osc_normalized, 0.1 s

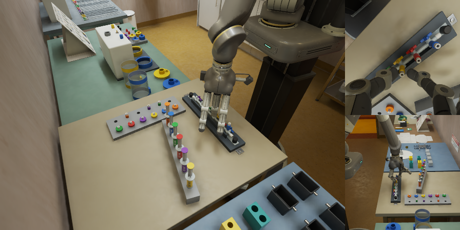R 403 165 85, 0 0 -100, 59 81 -1, 16, tips 0 -21 176, 30 124 157, 0 19 178, -30 125 157. Base. Camera 727 634 599, -22 -68 -70, -94 34 -4

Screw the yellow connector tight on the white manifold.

[0.000, 0.000, 0.000, 0.000, 0.000, 0.000, 0.79, 0.000, 0.000, 0.000, 0.000, 0.000, 0.000, 0.000, 0.000, 0.000, 0.000, 0.000, 0.000, 0.000, 0.000, 0.000]
